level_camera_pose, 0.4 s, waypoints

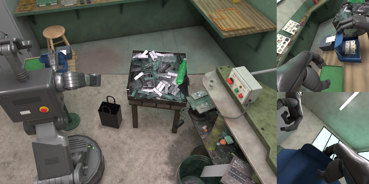R -701 1043 1343, -19 26 95, -5 -97 25, 29, tips 15 25 125, 24 69 125, 6 69 124, -10 41 68, -21 39 60. L -898 999 1329, 0 100 0, -66 0 -75, 40, tips 15 -19 124, 24 -74 125, 6 -75 125, -10 -40 66, -22 -39 59. Base. Camera 2017, -2 74 67, 100 2 0
R325761586481526595495403525029t500500500i500500500m500500500r500500500l500500500 L275750582500600500434500425040t500500500i500500500m500500500r500500500l500500500 B500500500

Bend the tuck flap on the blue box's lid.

R331752582476549584485413547053t500488500i500511500m500513499r500500498 L284750586499600501434501425052t500506500i500494500m500494500r500500499l500499500
